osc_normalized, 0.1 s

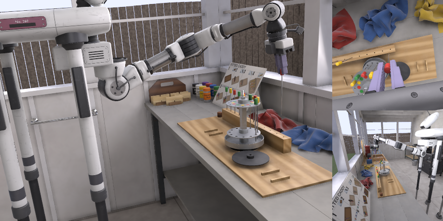R 857 -225 1176, 18 0 -98, -1 -100 0, 13. Base. Camera 111 -1238 1376, 25 93 -26, 96 -28 -8

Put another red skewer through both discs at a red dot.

[-0.045, 0.069, 0.123, 0.000, 0.000, 0.000, 0.86, 0.000, 0.000, 0.000]
